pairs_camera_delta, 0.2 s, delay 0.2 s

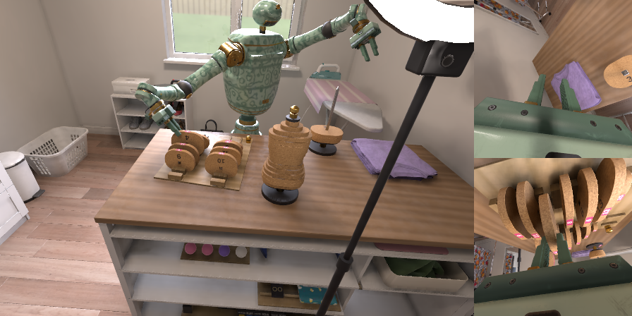R -257 -114 1079, 59 75 31, 17 -48 86, 15. L 571 -435 1033, 20 96 -20, -44 27 86, 29. Base. Camera 1443, 5 -84 -53

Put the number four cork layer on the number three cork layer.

R: position x=+74 y=-59 z=-32 rotation rx=-10.0 ry=-1.7 rz=-0.5 grip=-8 | L: position x=+0 y=+0 z=+0 | base forward=+0 left=+0 turn_left=+0.0
